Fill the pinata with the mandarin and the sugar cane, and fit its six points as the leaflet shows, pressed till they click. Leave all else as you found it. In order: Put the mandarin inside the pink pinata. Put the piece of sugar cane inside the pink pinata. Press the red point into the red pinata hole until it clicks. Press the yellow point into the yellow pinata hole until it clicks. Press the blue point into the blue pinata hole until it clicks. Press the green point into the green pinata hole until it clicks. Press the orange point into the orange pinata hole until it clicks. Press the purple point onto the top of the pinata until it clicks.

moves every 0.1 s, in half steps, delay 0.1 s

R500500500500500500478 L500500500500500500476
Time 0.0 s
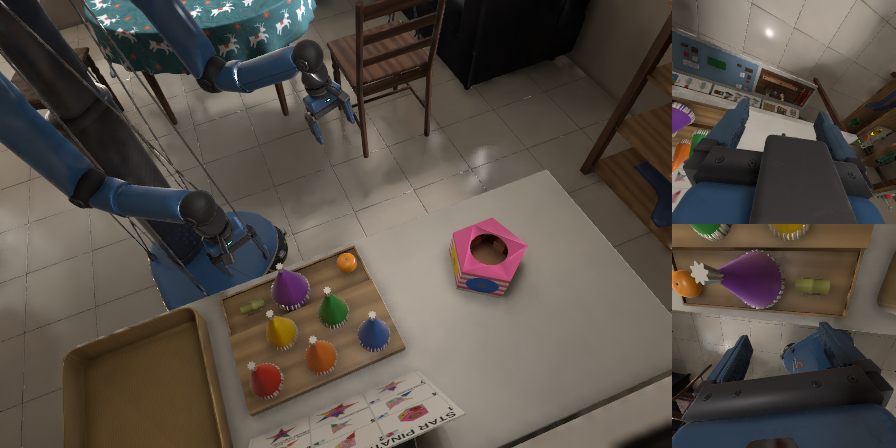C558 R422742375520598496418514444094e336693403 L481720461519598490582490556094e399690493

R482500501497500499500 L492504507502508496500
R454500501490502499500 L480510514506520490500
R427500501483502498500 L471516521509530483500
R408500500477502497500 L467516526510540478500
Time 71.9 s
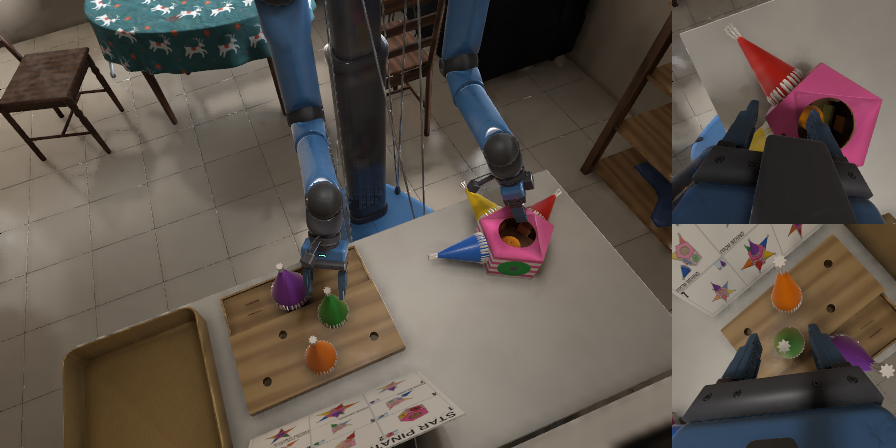C558 R473733345492585449401500516066e464694452 L600747406540591493483500401070e565694490

R502562501 L500530500
R499548502 L500518500
R499536502 L500506500
R499522502
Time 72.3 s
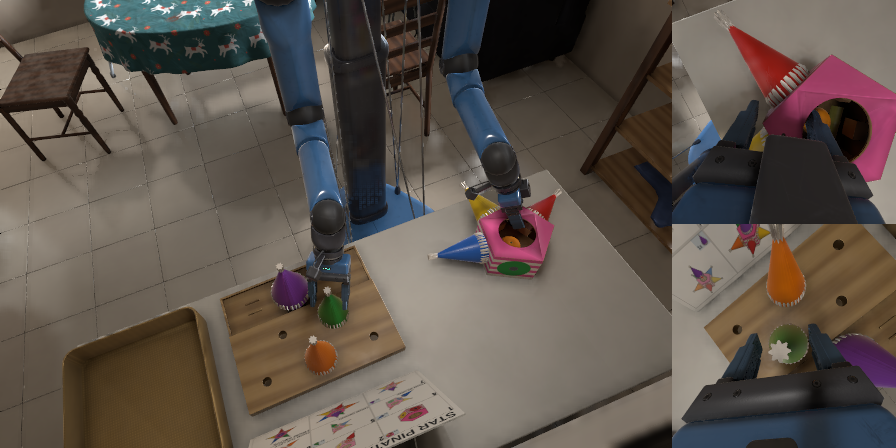C558 R474747344492586449401500515066e464694453 L600754406540591493482500402070e565694490

hold
R500500500
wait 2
R500500500500500500497 L500500500500500500460
L500500500500500500460
L500500500500500500460
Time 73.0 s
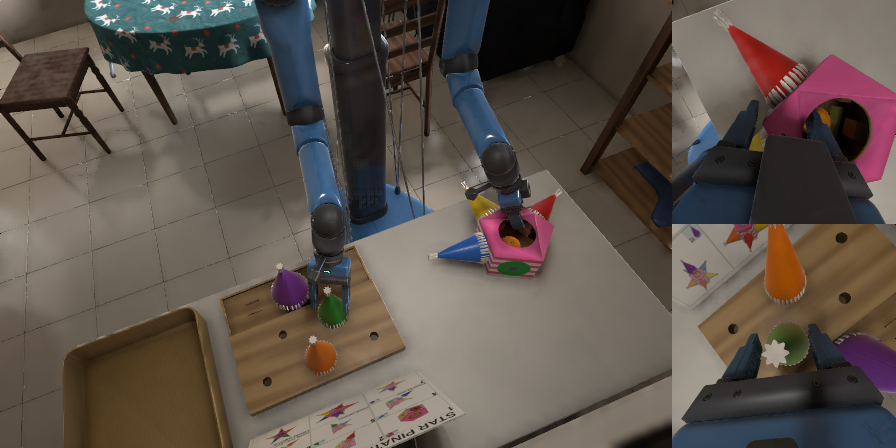C558 R474750345492586449401500515066e464694453 L600754406540591493482500402070e565694490

hold
hold
R500498500500500500497
L500500500500500500460
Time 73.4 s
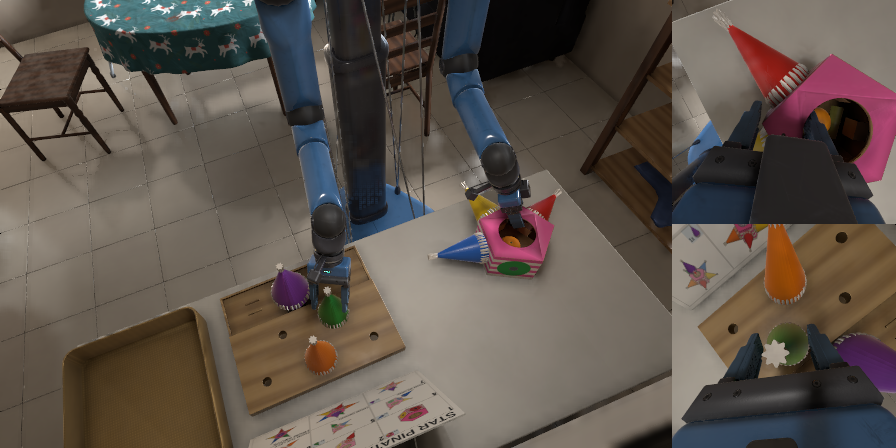C558 R474750344492586449401500515060e464694453 L600754406540591492482500402054e565694490

R500500500500500500497 L500500500500500500490
L500500500500500500490
R500500500500500500497 L500500500500500500490
hold
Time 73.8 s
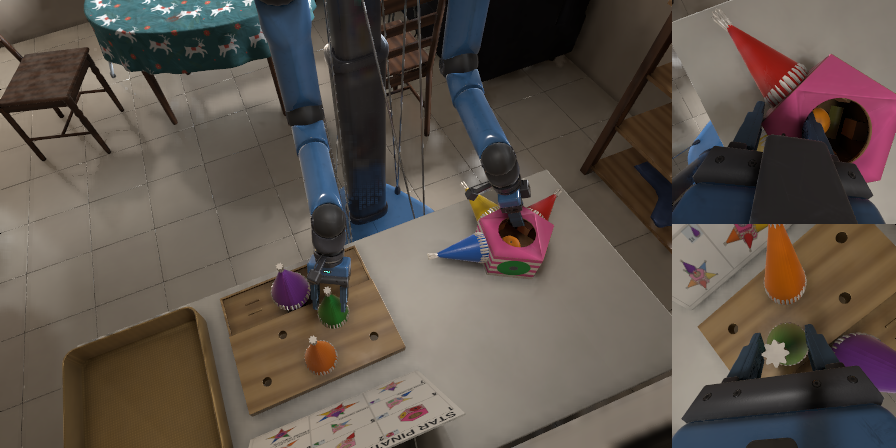C558 R474750345492586449401500515054e464694453 L600754406540591492482500402054e565694490

R500498500500500500497
hold
R500500500500500500497
hold
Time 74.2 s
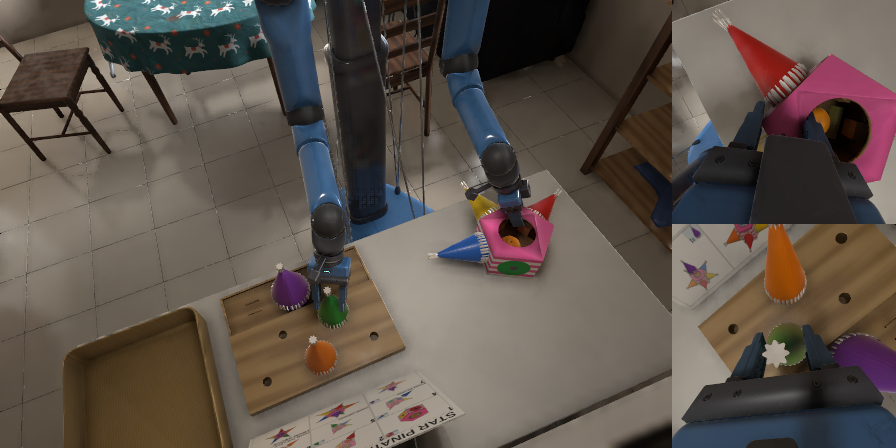C558 R474750344492586449401500515048e464694453 L600754406540591492482500402054e565694490

R500500500500500500497
hold
R500500500500500500497
R500484500 L503500499500506500500
R502458501501502498497 L510498495500520500500
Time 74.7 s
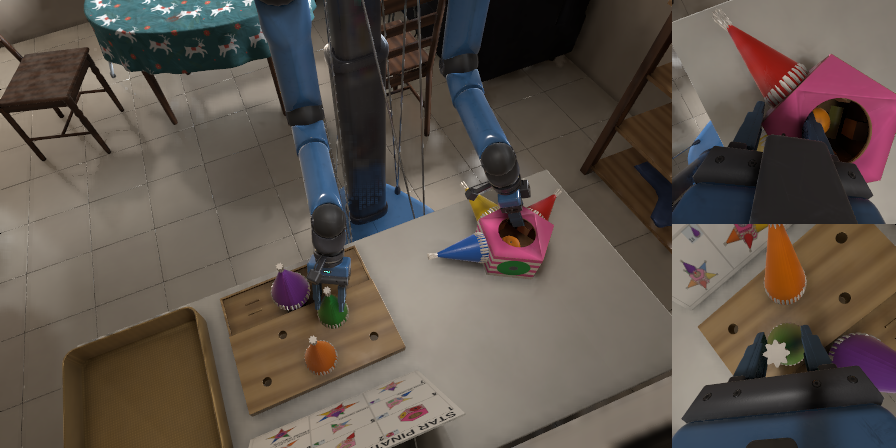C558 R474750344492586449401500515047e464694453 L600754406540591493482500402054e565694489

R508440507506506494500 L518498491500530500500
R522434516516514484500 L520498492500534500500
R537440527522520478500 L518498489500534500500
R551454536525520475500 L516498489500534500500
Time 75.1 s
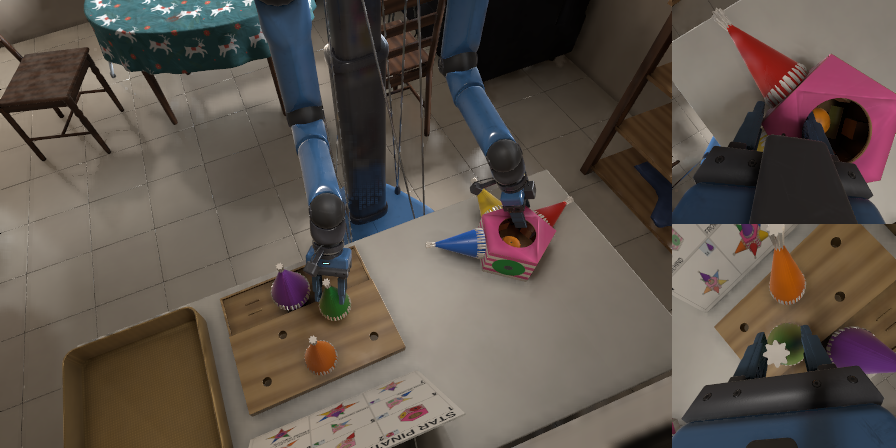C558 R476738346495589454402505520046e464694451 L603754405538591485463500407054e565694491

R562470542526522473500 L515498486500534500500
R566482543526522473500 L515498486500534500500
R565494545528522473500 L514498484500534500500
R564504542528522472500 L514498484500534500500
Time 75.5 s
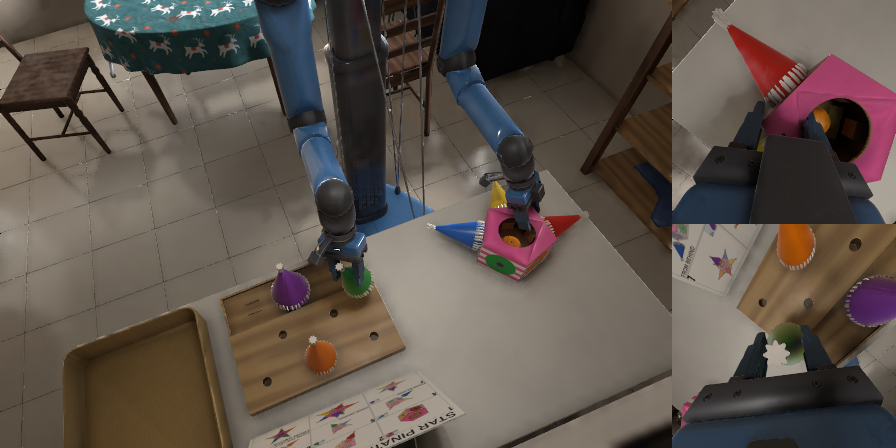C558 R488731355507595471409518538046e465694447 L607754402532592476440500420054e564694492

R563512540528524472500 L512498483501534498500
R561518539526524473500 L510498482501534498500
R561522539526522473500 L510498482501536498500
R557526538526522473500 L508498482501536498500
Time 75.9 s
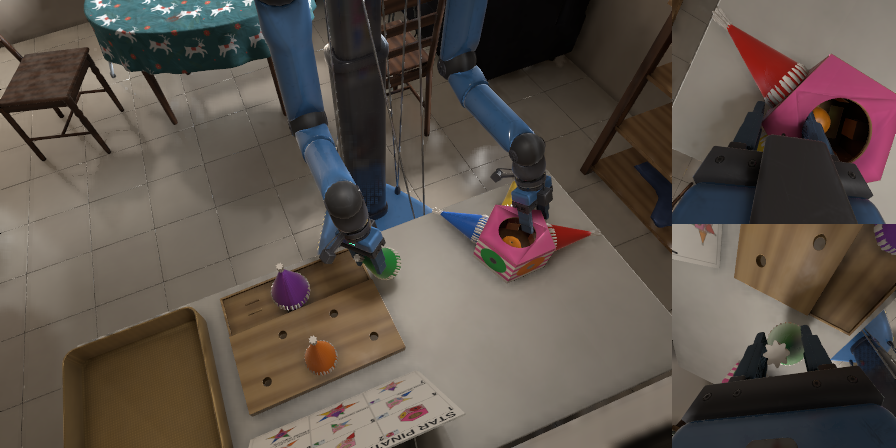C558 R502733364523597488422526557046e466694445 L609754398525592468421500438054e564694490

R556528535527522471500 L506498481501534498500
R554530533527522471500 L506498481501534498500
R553532530526522473500 L504498480500534500500
R554534528526522473500 L503498480501534498500
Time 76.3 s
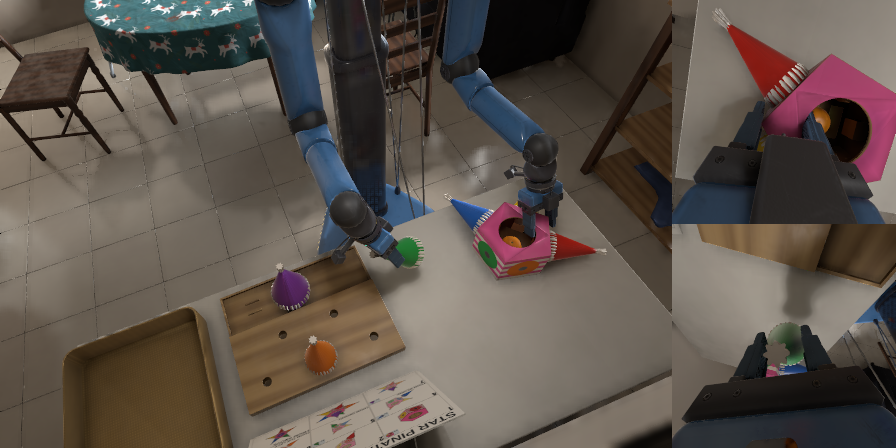C558 R515739371541591501439527574046e465694446 L611754393516592463408500462054e566694486

R553536526526522473500 L502498482501532498500
R553538526526522473500 L501500485500528500500
R553538524524524472500 L501498490500518500500
R554540522524524472500 L499498496501508498500
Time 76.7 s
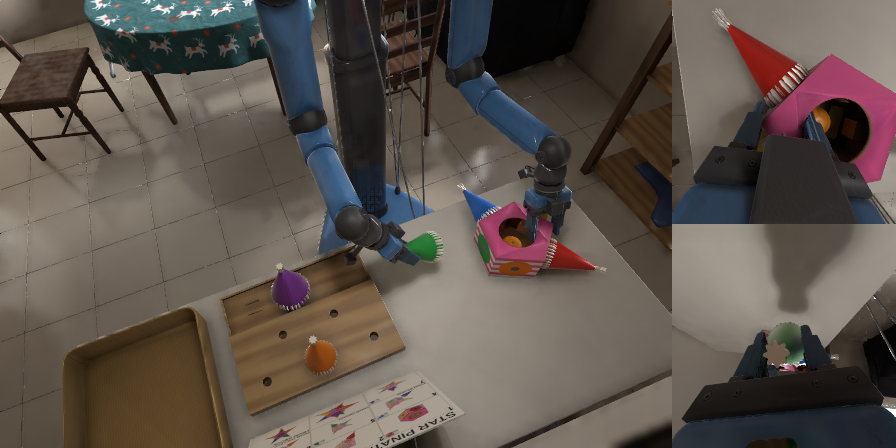C558 R526747377560580510457521588046e465694447 L611754389506592460401500485054e568694482

R556542521524522472500
R559542518524522472500
R556538514523520476500
R551534511519516481500
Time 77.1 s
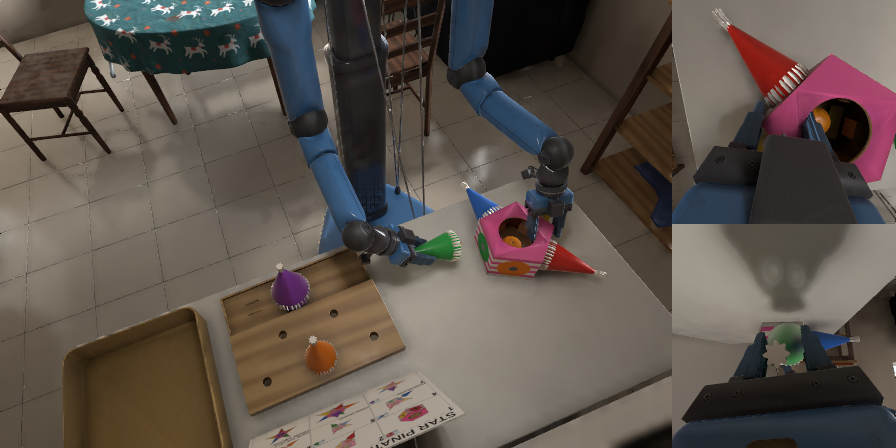C558 R539757382576563512477510597046e466694445 L611754388505592460401500488054e569694481

R542526506513514485500
R530518504508510490500
R518510502504504495500
hold
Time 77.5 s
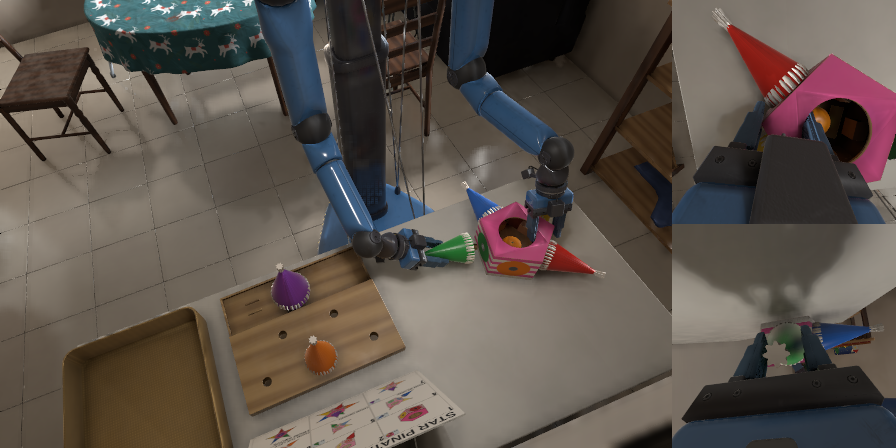C558 R549763384584553511487500599047e468694441 L611754388505592460401500488054e569694481

R500502500
hold
hold
R502500501501500498500
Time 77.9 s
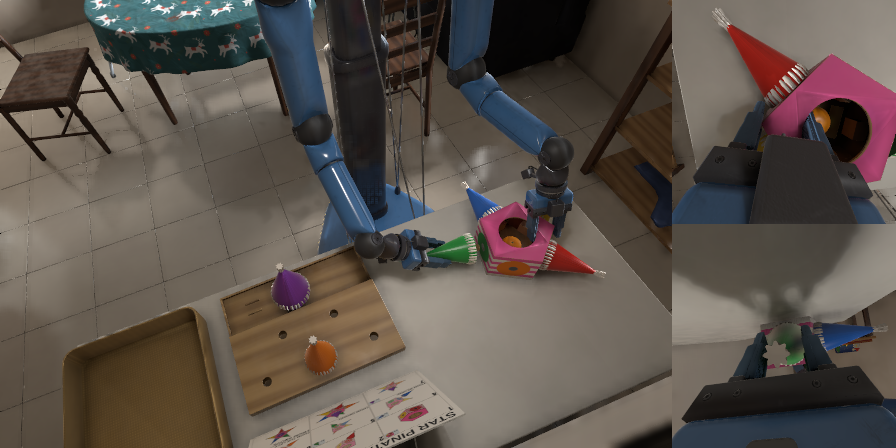C558 R550763384585552511488500599047e469694440 L611754388505592460401500488054e569694481

R506502500
R509504499499500497500
R509502499
R510500501
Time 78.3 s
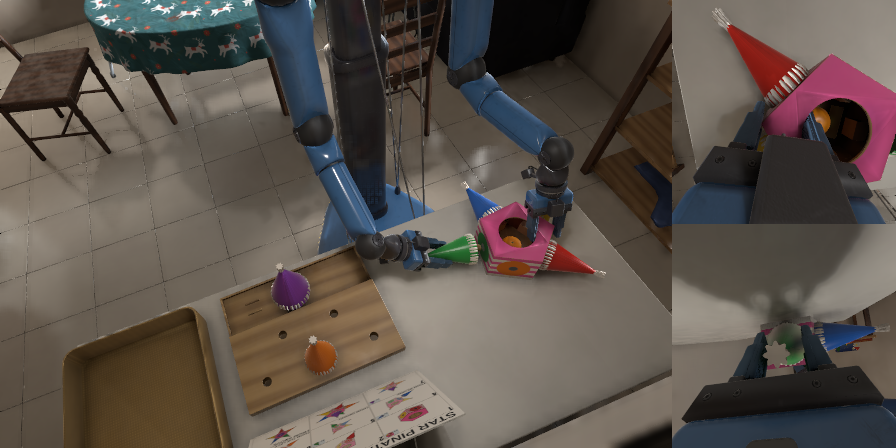C558 R551764384585551511488500599047e469694439 L611754388505592460401500488054e569694481

R512498502
R512498502
R510500501
R510500501
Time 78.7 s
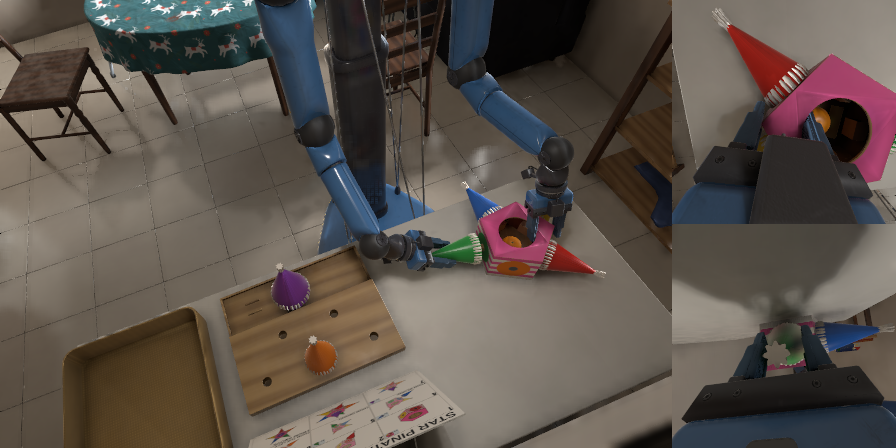C558 R553764384585551511488500599047e470694438 L611754389505592460401500488054e569694481

R510500501
R510500501
R510498501
R512498502
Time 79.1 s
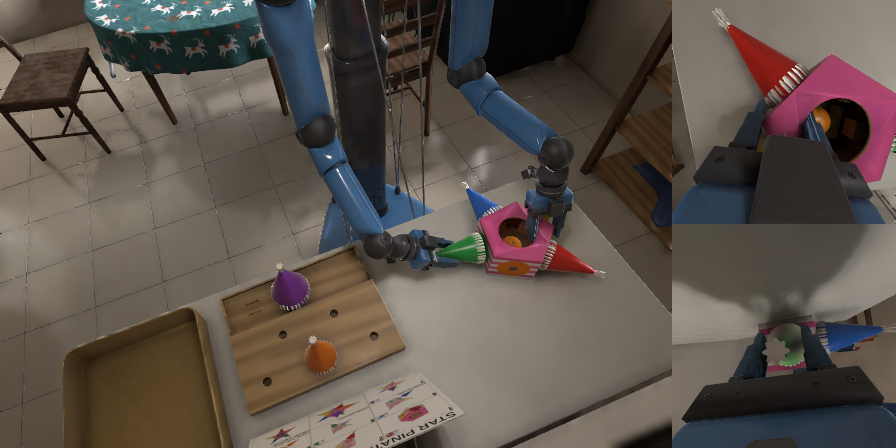C558 R556764384585551511488500599047e471693438 L611754389505592460401500488054e569694481

R512498502
R512498502
R514498503
R516500501
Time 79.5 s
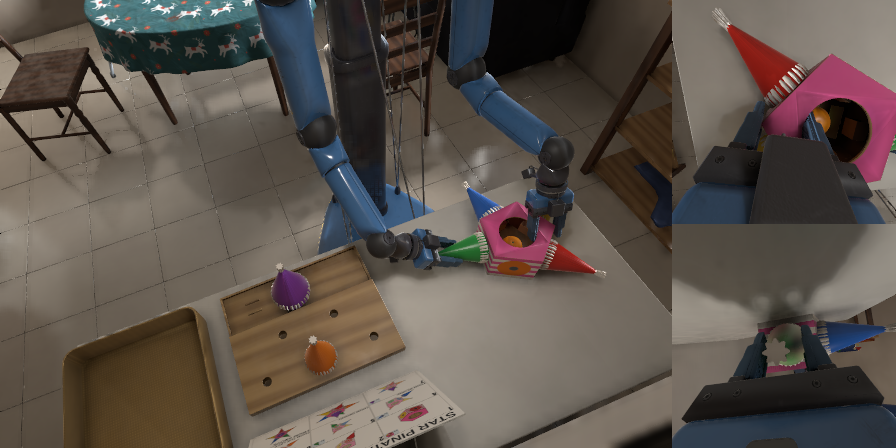C558 R557764385585551510488500599047e472693437 L612754389505592460401501488054e569694481

R518500502
R500498500 L500500500500500500500
hold
R498500499
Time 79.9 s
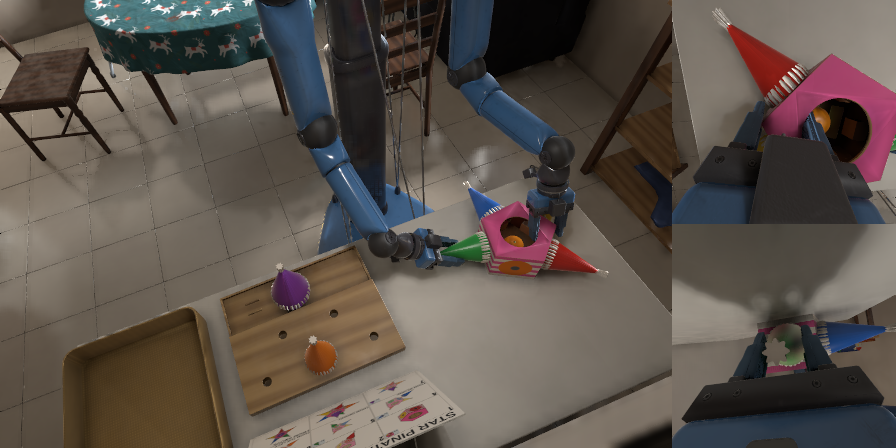C558 R558764385585551511488500599047e472693437 L612754389506592460401501488054e569694481

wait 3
R498500499
R496500499
R494500498
hold
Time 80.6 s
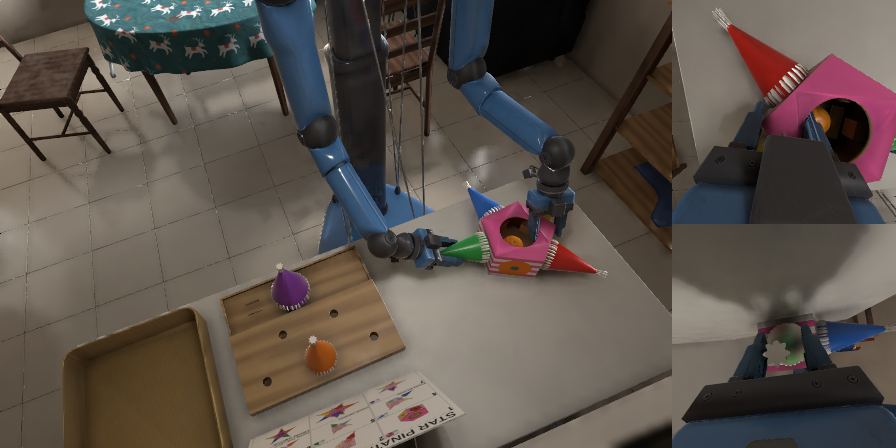C558 R558764385586551511487500599047e472693437 L612754389506592460401501488054e569694481

R494500500
hold
hold
R498500499500500500497
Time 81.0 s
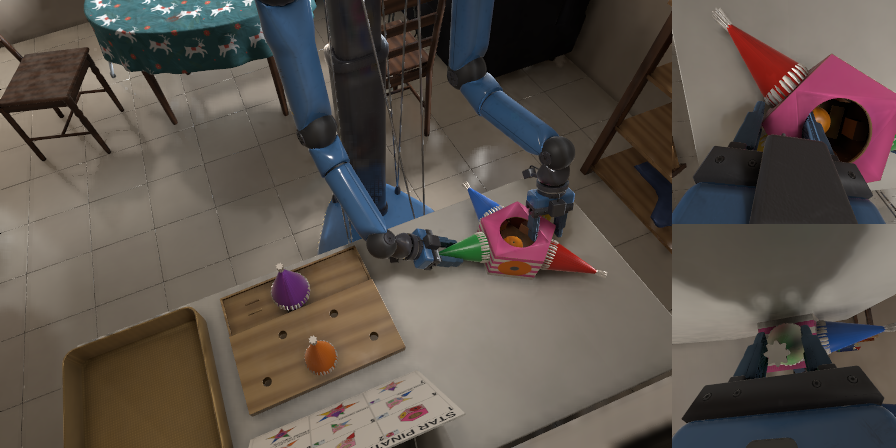C558 R557764384586551511487500599046e472693437 L612754389506592460401501488054e569694481

hold
R498500499500500500520 L502498501500500500516
hold
hold
L500498500
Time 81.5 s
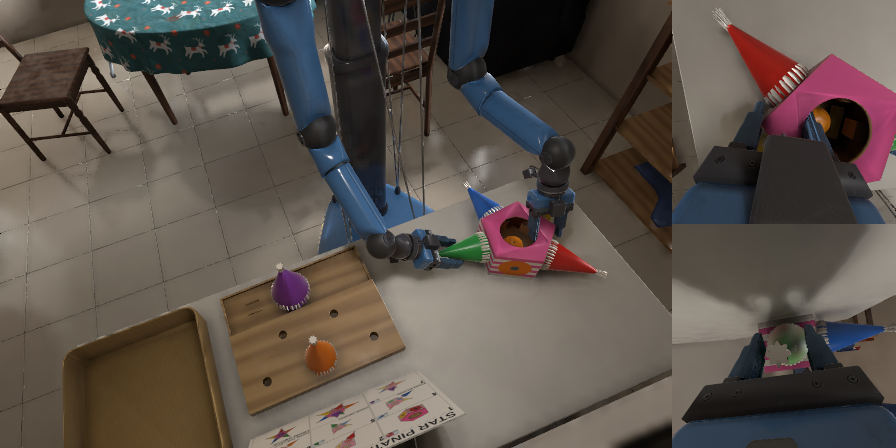C558 R557764384586551511487500599062e472693437 L612754389505592460401501488054e569694481

hold
hold
R497496501 L499496502
R488476498497498503500 L499472502
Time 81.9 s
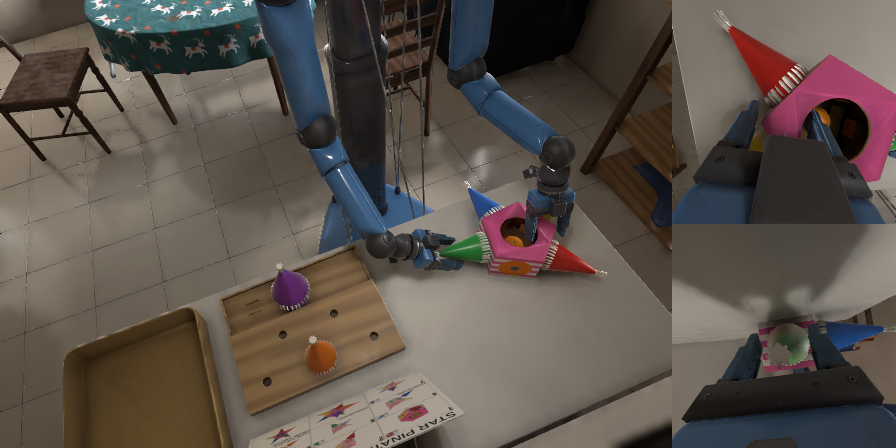C558 R557764384586551511487500599066e472693437 L612754389506592460401501488070e569694481

R475450494493494508500 L497448501500498500500
R461430485487488515500 L494442506500484500500
R447418474479482520500 L491452516500468500500
R437414462474478527500 L487472521500454500500
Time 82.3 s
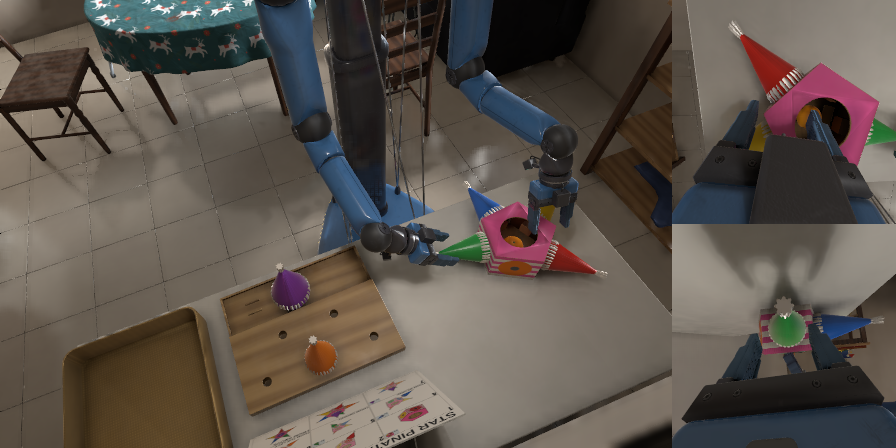C558 R550752382580558512481507598066e468694442 L612743390509592461402501480070e568694482

R431414454471476530500 L485492525500446500500
R427420446470476534500 L485500527498444499500
R424426443470476534500 L485502527498444499500
R423432441468474534500 L482502528500444500500
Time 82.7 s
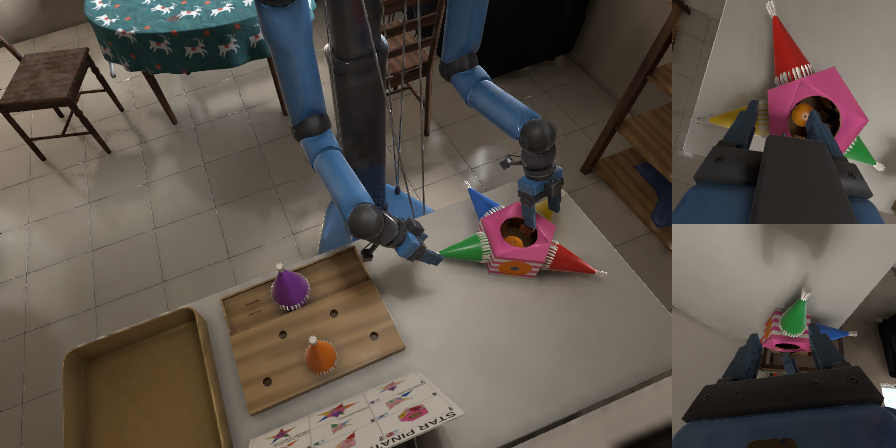C558 R535734371562578509461521590066e468694441 L608741395524591467418501443070e565694488

R420438437467474535500 L482500528500442500500
R418444435469474536500 L482500528500442500500
R416448434470474534500 L482500530499444502500
R413454431469474536500 L482502528497448501500
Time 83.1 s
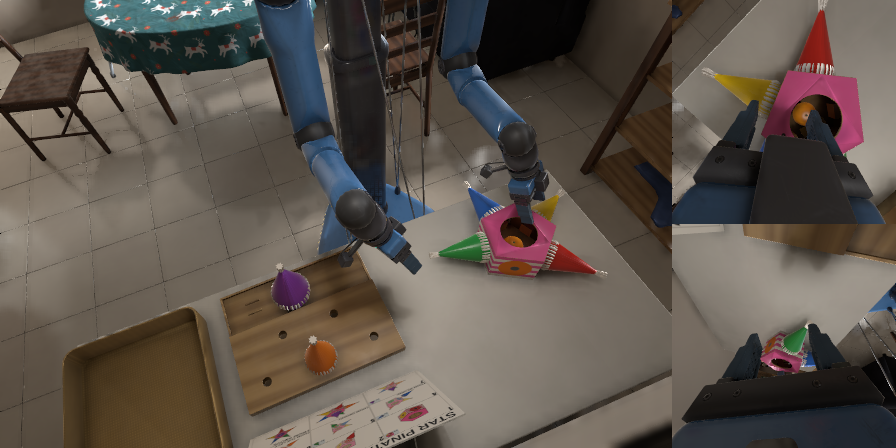C558 R517721358540592497439529574066e470693432 L604741401536591480450501414070e565694491

R410460428469474536500 L485500525498454499500
R407468425469476536500 L488500517500466500500
R403476424471476537500 L492500512500478500500
R400484420470474539500 L496500507500488500500
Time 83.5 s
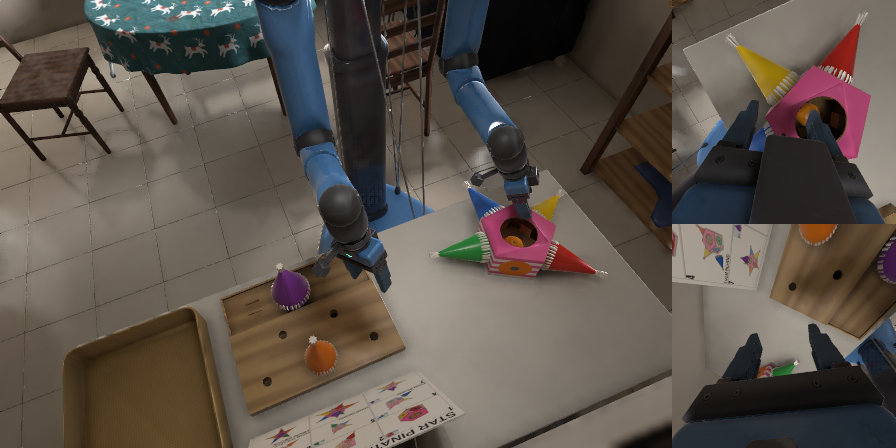C558 R497713342517597480420525554066e471691424 L601742406541591491478500402070e565694490

R399496418468474538500
R400514420472476535500
R404530426472478533500
R421542440476482528500
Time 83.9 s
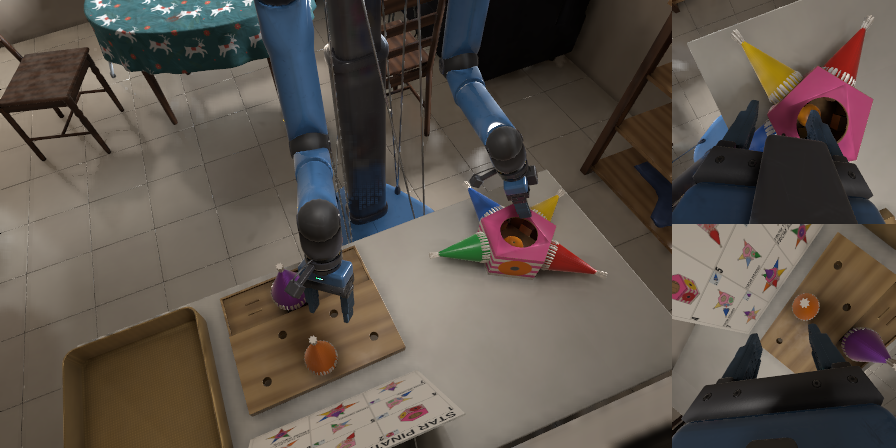C558 R476714324498592461407512534066e469690421 L601742407541591492481500402070e565694490

R442550458482486523500
R466546474486490516500
R485536487490492511500
R496522494
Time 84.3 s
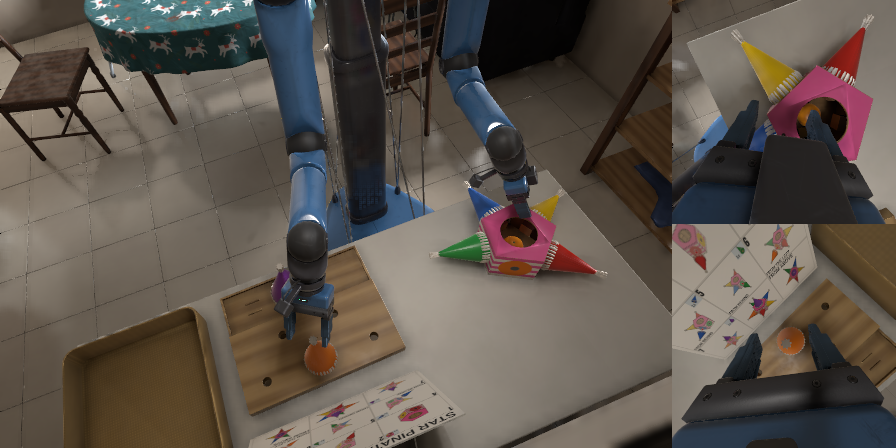C558 R465723316489586450403502525066e466691423 L601742407541591492481500402070e565694490

hold
hold
hold
R504526501 L501520498501500503500
R506552502 L501542498501502503500
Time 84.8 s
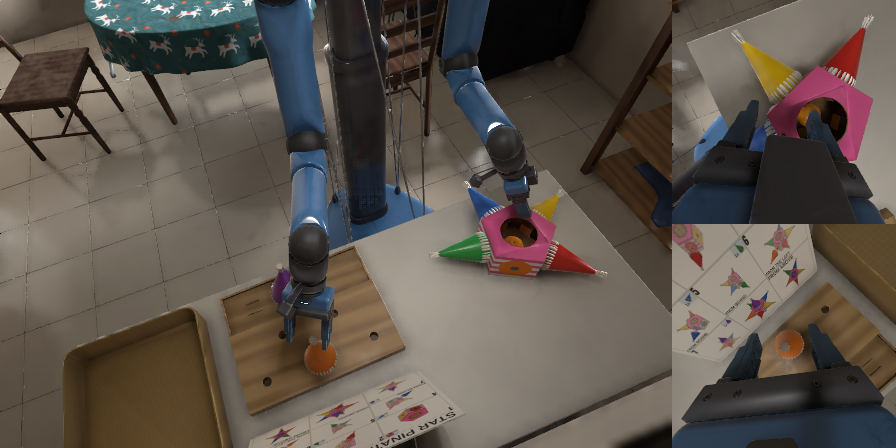C558 R465725316488585448403500523066e466691424 L601742407541591492481500402070e565694490

R504570501 L503546499
R504578499 L503540499
R502570501499500502500 L501532498
R499554502 L500524500
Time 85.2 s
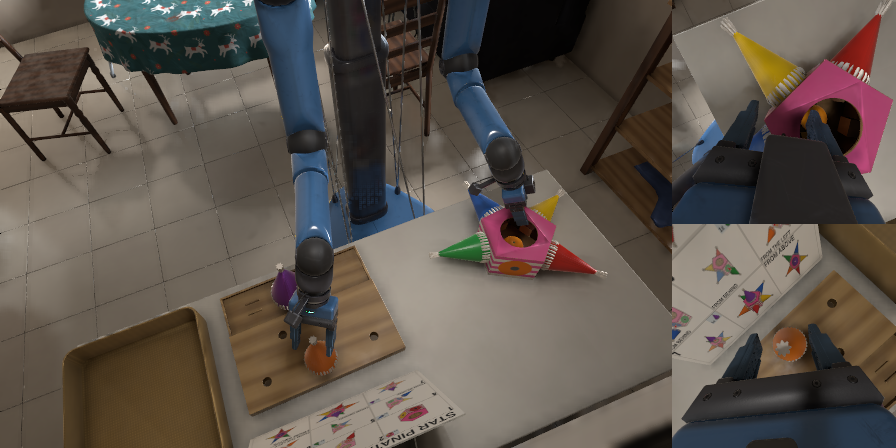C558 R466739316488585449403500523066e467691426 L601751406540591493480501402070e565694489

R501540503 L499514502
R502528501
R500514500
hold
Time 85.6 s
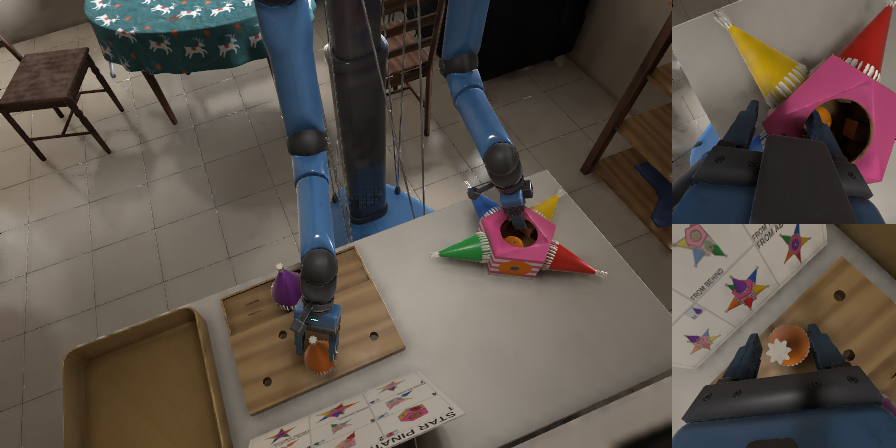C558 R466749316487585448403500523066e467691425 L601754406540591492480500402070e565694489

hold
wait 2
R500500500500500500497 L500498500500502500460
L500498500500502500460
L500500500500500500460
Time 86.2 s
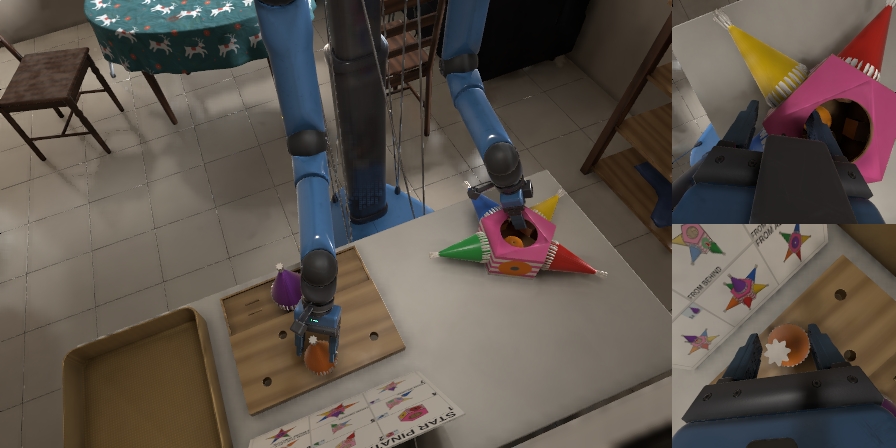C558 R466750316487585448403500523066e467691425 L601754406540591492480500402070e565694489

hold
hold
R500498500500500500497 L500500500500500500460
L500500500500500500490
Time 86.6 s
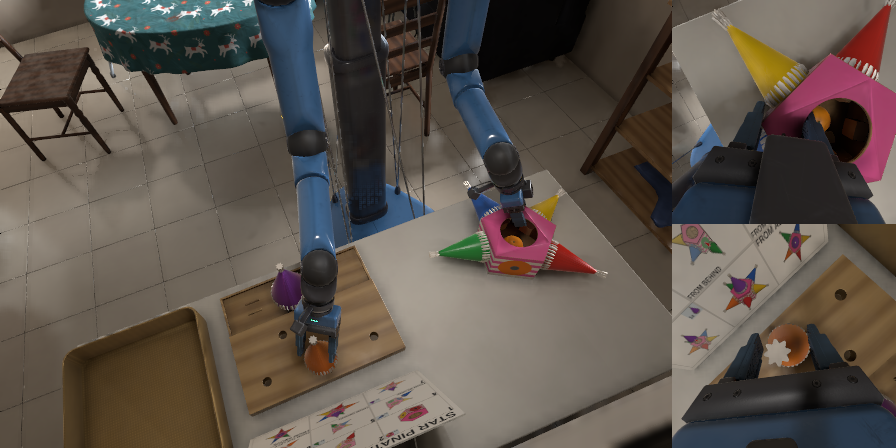C558 R466750316487585448403500523063e467691425 L601754406540591492480500402054e565694489

R500500500500500500497 L500500500500500500490
L500500500500500500490
R500500500500500500497
hold
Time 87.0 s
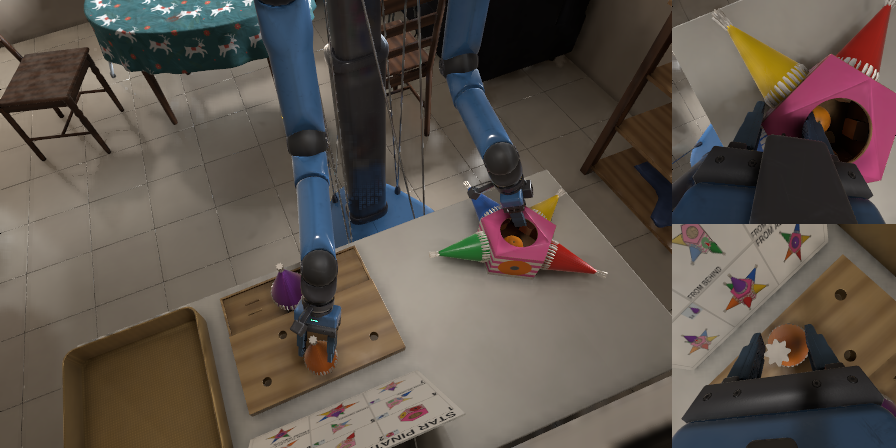C558 R466750316487585448403500523057e467691425 L601754406540591492480500402054e565694489

R499498502500500500497
hold
R500500500500500500497
hold
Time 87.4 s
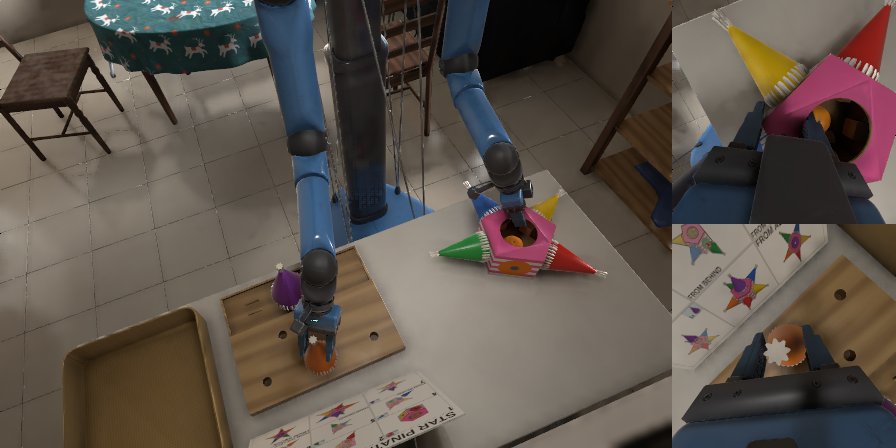C558 R466750316487585448403500523051e467691426 L601754406540591492480500402054e565694489

R500500500500500500497
hold
R500500500500500500497
R500496500 L502500501500502500500
R500472500501500498497 L508500496500512500500
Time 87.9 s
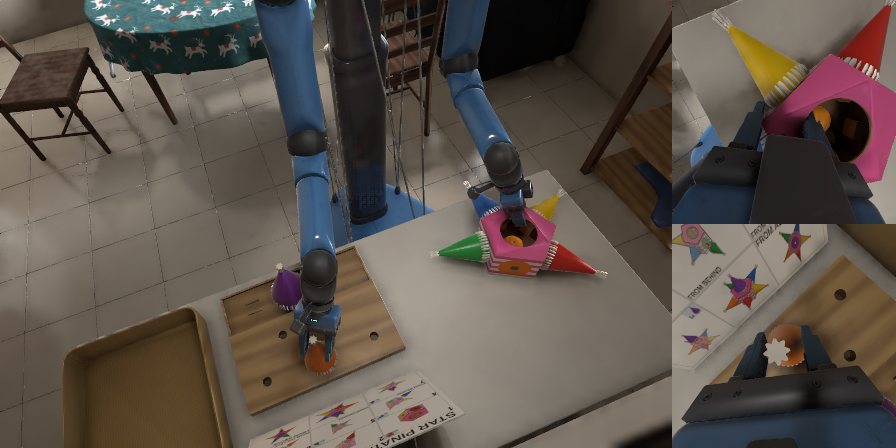C558 R466750316487585448403500523047e467691425 L601754406540591492480500402054e565694489

R503446503501502496500 L513500494500524500500
R518430521510508489500 L515498492500532500500
R535426539519514481500 L516498490500534500500
R550434552523518476500 L515498488500534500500
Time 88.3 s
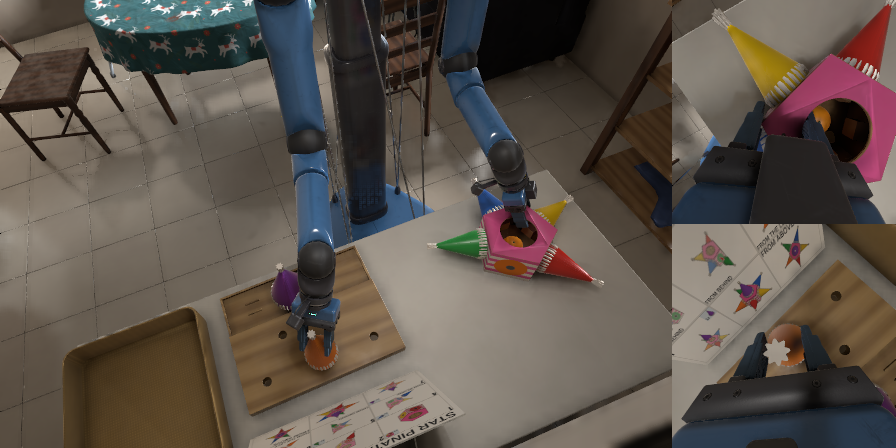C558 R467740318490587451403503526047e467691426 L604754405538592486465500406054e565694491

R560450562524522472500 L515498488500534500500
R565466566524522472500 L513498485500534500500
R566482568526520473500 L511498485500534500500
R566496568527520471500 L512498483500534500500
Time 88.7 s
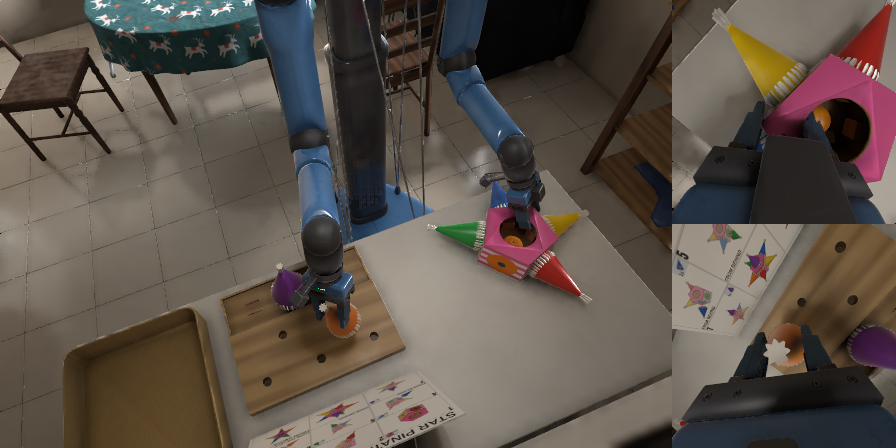C558 R480728331501594467410515542047e468692427 L607754402533592477441500419054e564694492

R569504565527522471500 L512498483500534500500
R568512563527522471500 L508498484500534500500
R566518562527522471500 L506498483500534500500
R565524559526520473500 L506498481500534500500
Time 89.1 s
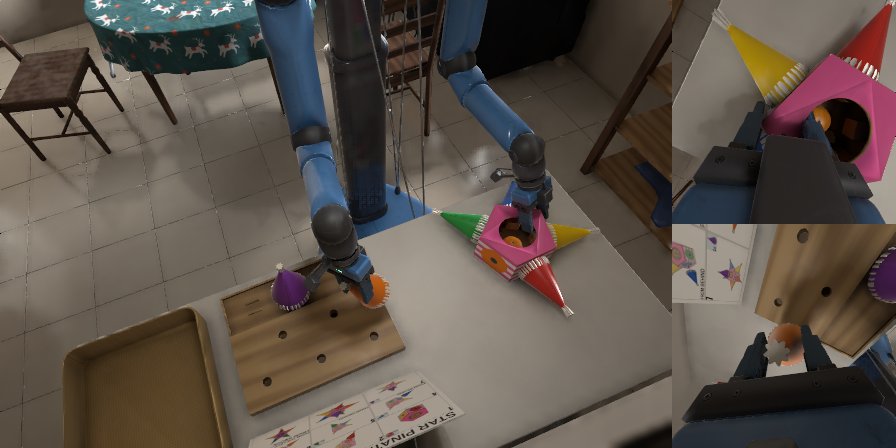C558 R494729345518597484423523559046e468692430 L609754398525592469422500437054e564694490

R563528557526520473500 L506498481500534500500
R562532554527522471500 L504498480500534500500
R563534552525522470500 L502498482500532500500
R561538552525522470500 L500498481500532500500
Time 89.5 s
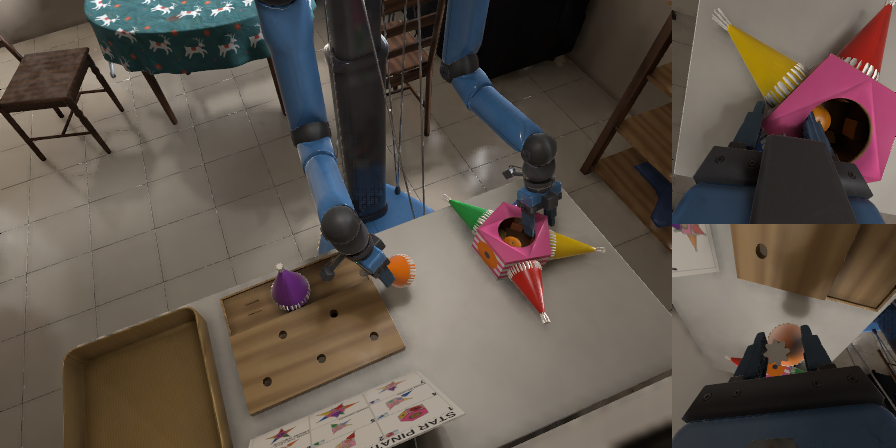C558 R508734357536593499438525575046e468693435 L611754394516592464408500460054e566694487

R561538550525522470500 L500498481500534500500
R561540550524520472500 L499498483500530500500
R562542548524520472500 L499498485500522500500
R563546546525522470500 L498498493500512500500
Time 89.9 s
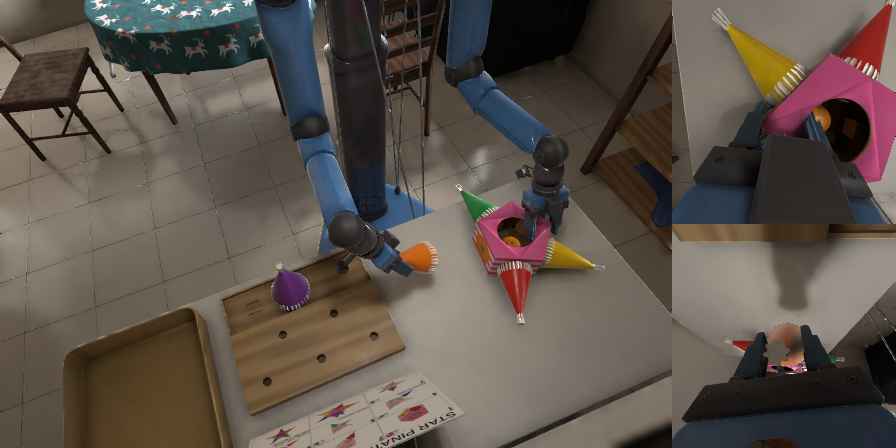C558 R521743369555583508456521588046e467694441 L611754390507592461401500483054e568694482

R564548542525522470500 L501498498
R564550542524520472500
R565552540521520473500
R559548532518518477500
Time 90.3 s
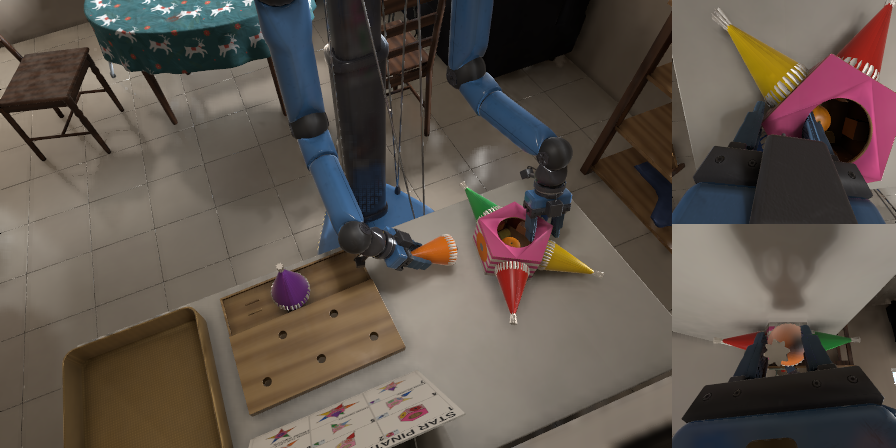C558 R535753378573567512474510596046e466694444 L611754389505592461401500489054e569694481

R551540523515514482500
R540528513511510487500
R529518508507508492500
R514508503
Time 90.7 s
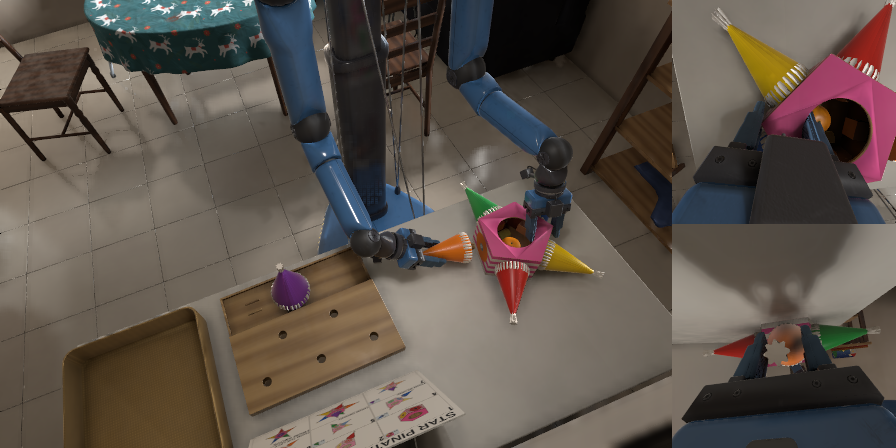C558 R547762384583555511486501599047e468694442 L611754389505592461401500489054e569694481

R504504501
R500500500500500500500
hold
hold
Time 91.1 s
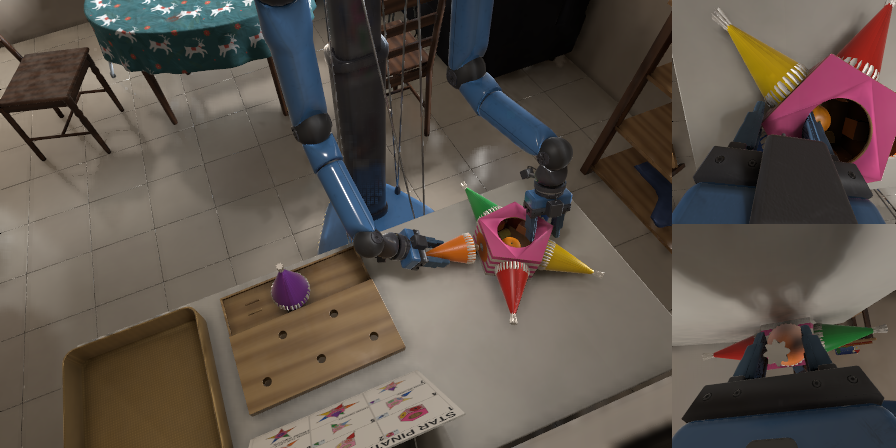C558 R549763384584553511488500599047e468694441 L611754389505592461401500489054e569694481

R504502499
R509502499
R509502499500498500500
R509502499
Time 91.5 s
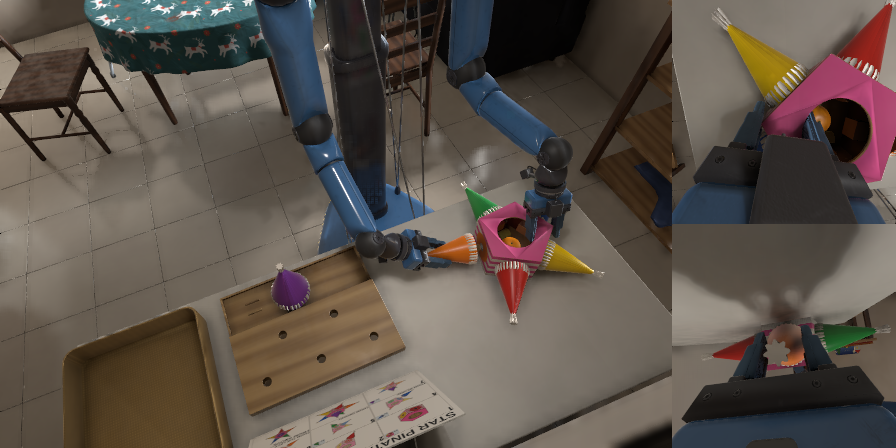C558 R550764384584554511487500599047e469694440 L611754389505592461401500489054e569694481

R511500499
R513498500
R512500502
R510500501
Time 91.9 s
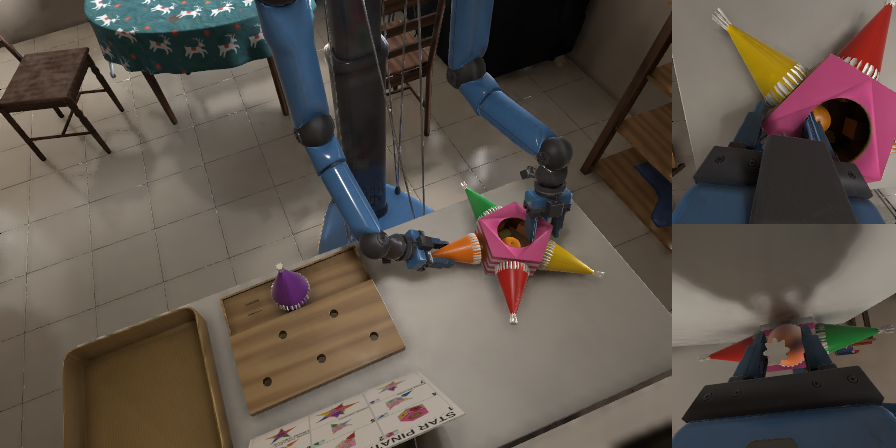C558 R553764384584554511487500599047e470694439 L611754389505592461401500489054e569694481

R510500501
R510498501
R512498502
R512500502
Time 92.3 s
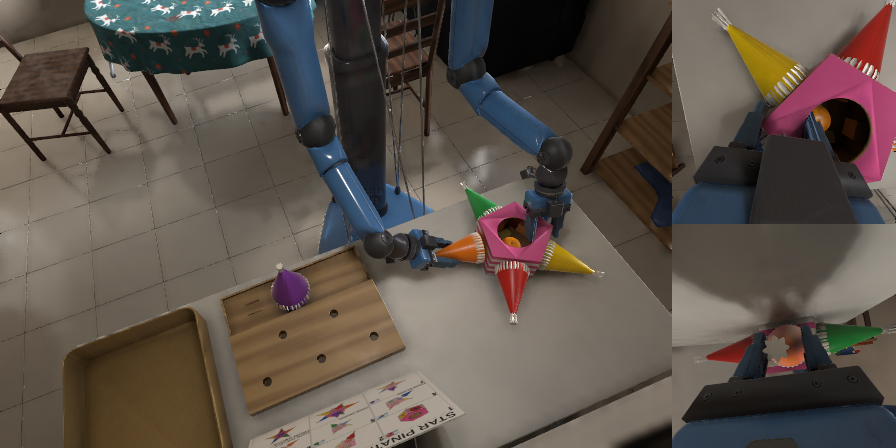C558 R555764384584554511487500599047e471694438 L611754389505592461401500489054e569694481

R510500501
R510498501
R515498501
R516498501
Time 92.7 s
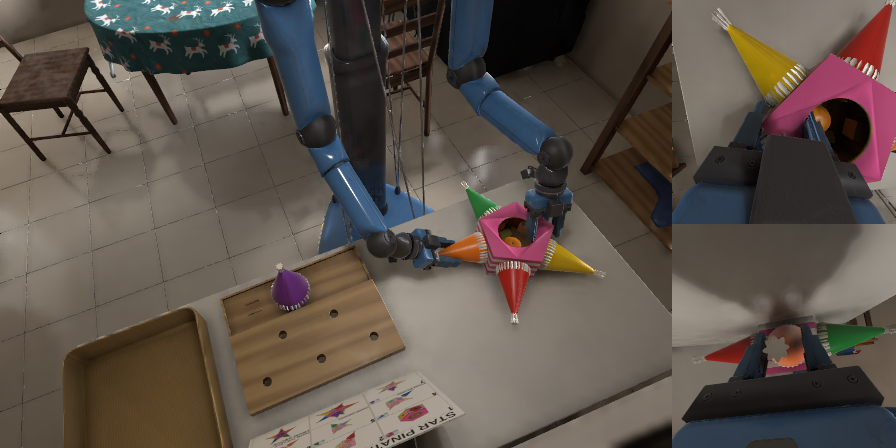C558 R557764384584554511487500599047e471693438 L611754389506592461401501488054e569694481

R518498502
R500500500500500500500 L500500500500500500500
hold
R498500499
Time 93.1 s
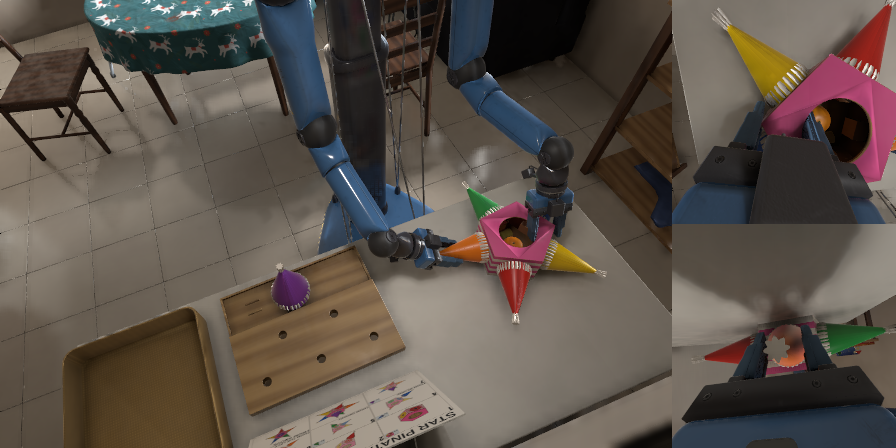C558 R557764384584554511487500599047e472693437 L612754389506592461401501488054e569694481

hold
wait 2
R498500499500498500500
R496500499
R496500501500500500500
